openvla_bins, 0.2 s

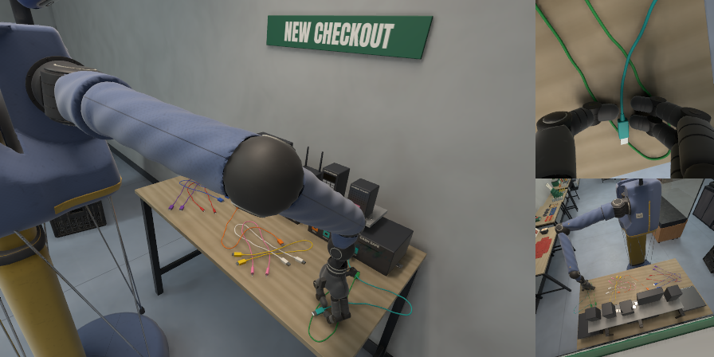R 194 432 924, -6 89 45, 37 43 -82, 15, tips 0 -20 158, 15 17 159, -15 17 159. Base. Camera 787, 6 -89 -45

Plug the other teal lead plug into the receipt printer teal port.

127 128 128 129 114 121 29 128 128 128 128 128 128 128 128 128 128 128 128
